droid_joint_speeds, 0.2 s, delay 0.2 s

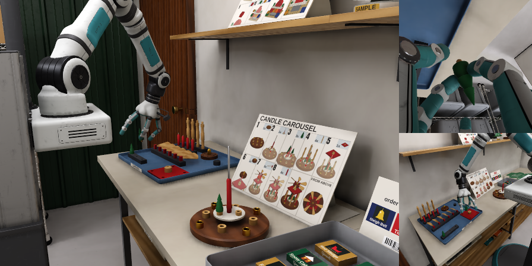R joints -41 37 106 26 49 -138, 372 379 164, -33 15 -93, -87 32 37, 131, tips 0 -43 146, 16 -4 148, 52 72 147, -52 72 147, -14 -4 147. Torso joints 816. Base. Camera -19 -1116 506, 40 89 -22, 91 -41 -2

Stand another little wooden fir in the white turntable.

[0.40, -0.68, 0.65, -0.10, -0.07, -0.11, 0.17, 0.000, 0.000, 0.000, 0.000, 0.000, 0.000, 0.000, 0.000, 0.000, 0.000, 0.000, 0.000, 0.000, 0.000, 0.000, 0.000, 0.000, 0.000, 0.00]
